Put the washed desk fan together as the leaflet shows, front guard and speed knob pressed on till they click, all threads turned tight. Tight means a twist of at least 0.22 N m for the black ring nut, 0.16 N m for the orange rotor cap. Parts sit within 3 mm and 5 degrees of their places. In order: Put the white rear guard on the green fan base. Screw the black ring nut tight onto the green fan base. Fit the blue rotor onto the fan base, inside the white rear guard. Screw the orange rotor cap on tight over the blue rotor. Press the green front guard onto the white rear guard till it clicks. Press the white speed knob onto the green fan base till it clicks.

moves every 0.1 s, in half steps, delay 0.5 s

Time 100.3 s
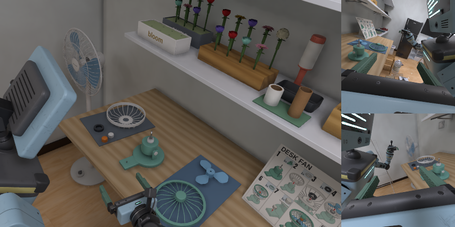C535 R487669387445507583584503555110e481709288 L401675495570508429429493430110e331736507

hold
R500502500 L500502500
Re496498498 Le499498492
R500502500e492492499 L500502500e499494486
Re490488497 Le499492482
Re488486497 Le496490480
Re488484497 Le496488476
Re486484497 Le496486476
Re488484497 Le498486478
R500500500e490486499 Le498486480
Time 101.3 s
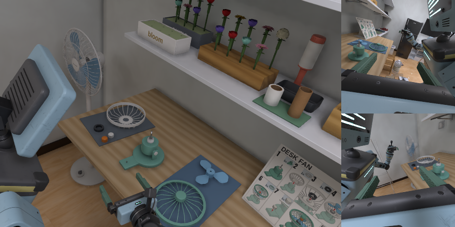C535 R488669387445507583584503555110e480707288 L401676495570508429429493430110e330735505

Re492488499 L500500500e499488486
L500498500e497492492
R500500500
hold
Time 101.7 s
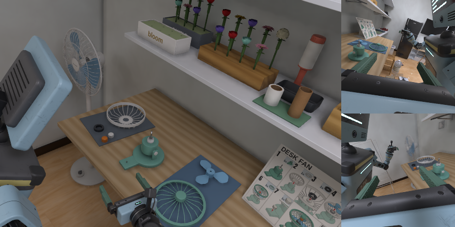C535 R488669387445507584584502555110e477704287 L401676495570507429429493430110e330732500

hold
hold
R515510515496504500460 L511512517502496506460
R533522533490506501460 L523526538503490512460
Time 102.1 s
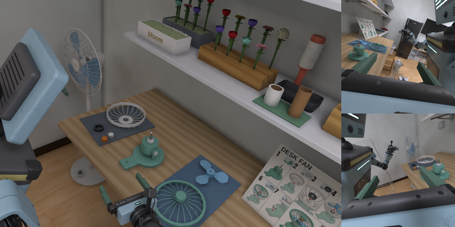C535 R488669387445507583584503555110e476702287 L401676495570507429429492430110e330730498

R552536552482512501461 L534536553504484520460
R561544561478518500500 L537540557504478526460
R565544561474522500500 L535538555506476528460
R563542557472524502500 L532534552506474528473
R558540553472526502500 L530532550506474528500
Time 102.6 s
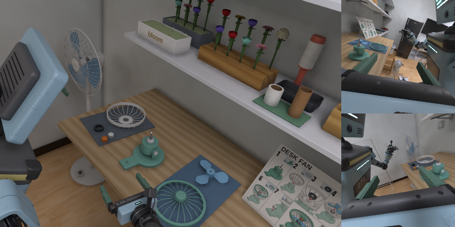C535 R490671389447508584585504553094e478701289 L403677497571510430431491429093e329729499

R554540550472528500500 L526532546506472526500e491476517
R552536546474528500500 L526530544504472526500
R552534544476528502500 L524530544504472524500
R552534542476530502500 L524528544506470524500
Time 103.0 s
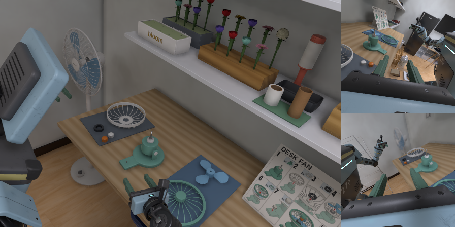C535 R503679401458523588591513541062e485699297 L410685509577526442445482419035e326723504

R550534542476530500500 L521528542506470524500
R547530540476530500500 L521526540504470522500
R547530538478530502500 L521528542504468520500
R547530538480532500500 L519526543506468520500
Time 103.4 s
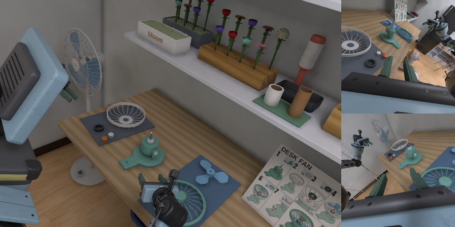C535 R514687412474539588596520519062e490696305 L416692519580543459466476409030e324717508

R547532538480532500500 L519526543506468520500e511482513
R545530536482532499500 L519526543505468518500
R547530536482532499500 L519528543505466518500
R547532538482534497500 L520528545507466515500
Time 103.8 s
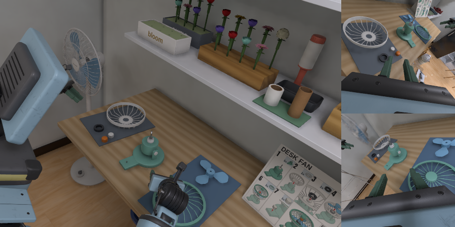C535 R525694421492554584597522494062e495694314 L421698528579557478491476403030e323711511

R547530540484534497500 L520526547507466515500
R549532540484534497500 L522528548507466515500
R551532540486534497500 L522528550509466513500
R554534544486534495500 L524532552509468511500
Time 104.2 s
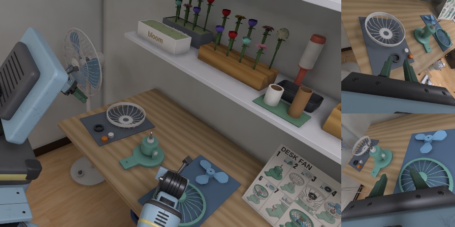C535 R535701429511566575593520469062e498692324 L426703537573568499518480404030e326707514

R556534546486534495500 L524532552509468509500
R560538549487534493500 L524530550509472509500
R562540551489532493500 L522526546507478507500
R554536548492524495500 L519522537504484504500
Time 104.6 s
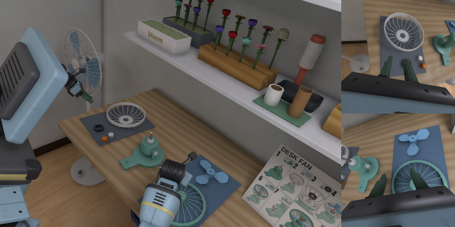C535 R546708437529574561582514445062e500691339 L431709547562576520543489411030e333706516

R543528541494518496500 L512516525504490502500
R532520529498512496500 L505506512
R520512518500506496500
R511508507 L500498498500500500500
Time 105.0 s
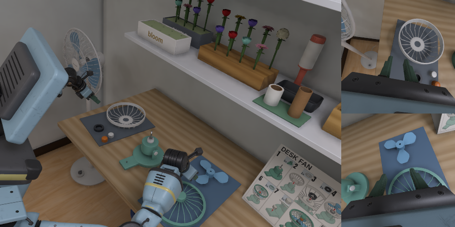C535 R558716448545578544566505425062e498689359 L436715558550578537562498422030e343708517

R504502504500500500500
R500500502
hold
B501500500
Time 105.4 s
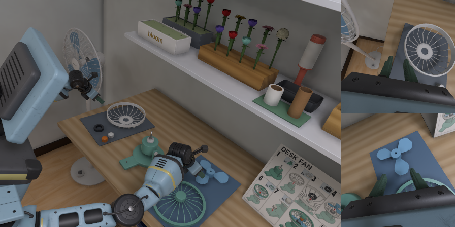C535 R566720455551578536557501418062e494686372 L439718563547578542567500426030e346708517

B510500500
B524500500
B538500499
L508508505 B543500499
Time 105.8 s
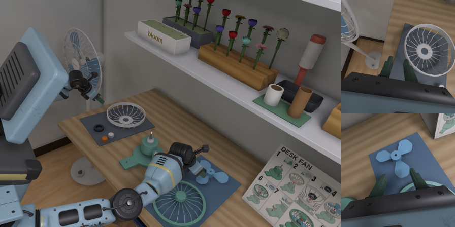C535 R568721456552578535556500417062e493685375 L439718563547578542567500426030e346708517

B537500500
B523500500
hold
hold
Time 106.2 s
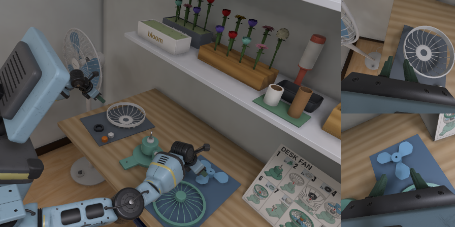C535 R572720459552577536556500417062e501685380 L443717566547577542567500426030e353708522

hold
hold
hold
hold
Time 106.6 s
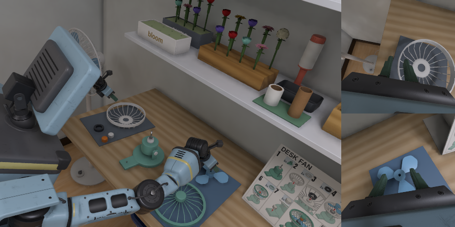C535 R585722468552578535556500417062e510685386 L456719574547578542567500426030e363708528

hold
R504518504 L506518496500496500500
R511538509 L512536495500492500500
R513550511 L514550499500490500500
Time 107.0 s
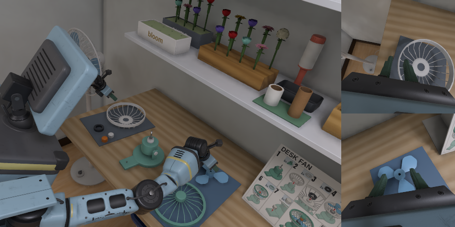C535 R584721467552578535556500417062e509685386 L455718574547578542567500426030e362708528

R513546509 L510548503500492500500
R508538505 L506540504500496500500
R504526504 L504526504
R502514502 L502514502
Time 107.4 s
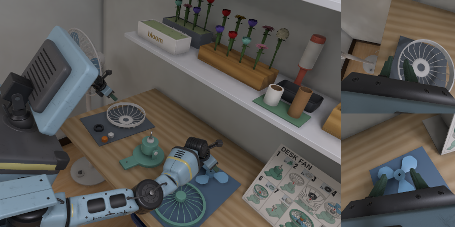C535 R584722467552578535556500417062e509685386 L455719573546578543568500426030e362709528

hold
hold
hold
hold
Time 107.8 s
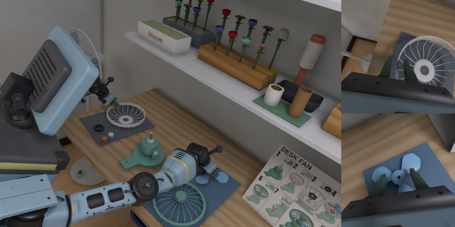C535 R587732469552578535556500417062e504686394 L458729573544578545571500430030e364712525

R500500500500500500460 L500500502500498500470
R500500500500500500460
R500500500500500500460 L500500500
R500500500500500500461
hold
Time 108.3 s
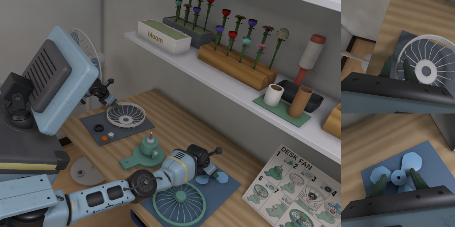C535 R587734469552578535556500417062e503686396 L458731574544578545571500430030e364713525

hold
hold
hold
L502474498500502502500
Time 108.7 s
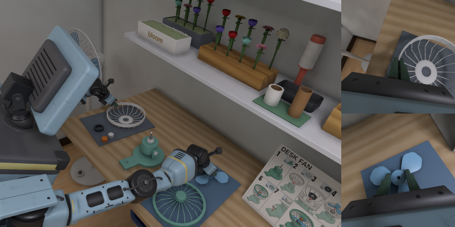C535 R587734469552578535556500417038e503686396 L458730574544578545572500431002e364713525

L505448494500506502500
L520424480498510500500
L535414463498516500500
L552414448498520502500
L561424439498524502500
L567434432496528500500
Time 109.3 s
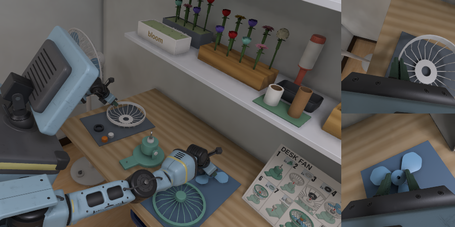C535 R587734469552578535556500417038e503686396 L459725573544578545571501429002e365711526

L568440428496530500500
L570444426498530500500
L572448426498532498500
L574454424498532498500e571478482
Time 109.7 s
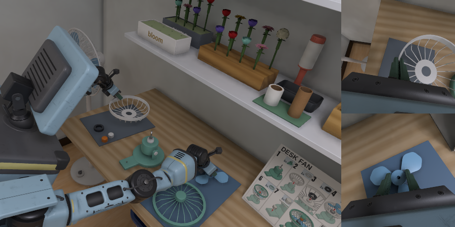C535 R587734469552578535556500417038e503686396 L468708563548579537560501420002e376704528

L574456422500530498500
L576460420500530496500
L576464422500528496500
L576472422500524496500
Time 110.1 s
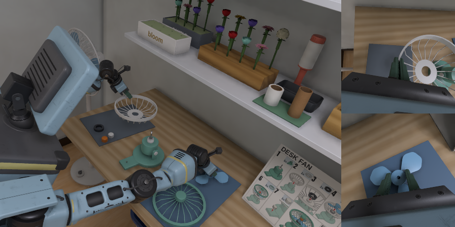C535 R587734469552578535556500417038e503686396 L483696547555580524540500408002e390698527

L574480424500520496500
L561496435500516496500
L548510450500512498500
L528520472
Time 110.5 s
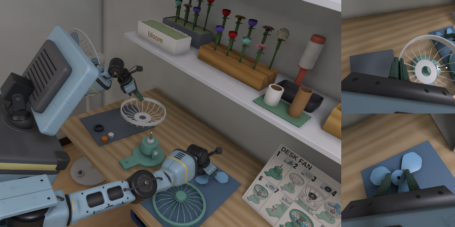C535 R587734469552578535556500417038e503686396 L499687530560579512519500402002e405693522

L511522489500502498500
L500516500
hold
hold
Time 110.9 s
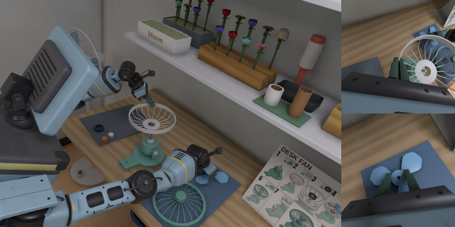C535 R587734469552578535556500417038e503686396 L512686516562578504507500400002e415690516

hold
hold
L494518496498500502500e498514496
L490538495498500504500e494526495
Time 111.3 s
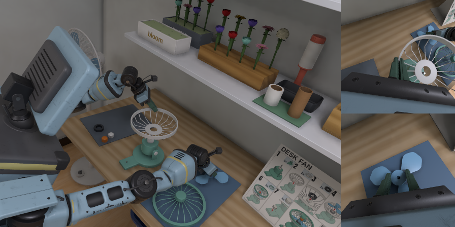C535 R587734469552578535556500417038e503686396 L513689515563577504506500400002e415692515

L492548495498500504500
L496546498
L500538500
L500524500
L500512500
hold
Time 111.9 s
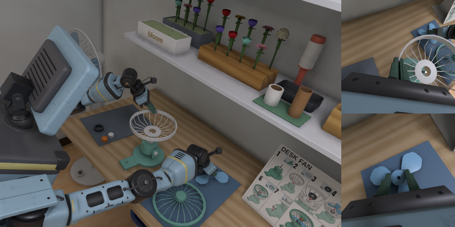C535 R587734469552578535556500417038e503685396 L512694514562579503506500400002e413696514

L500500500
hold
hold
hold
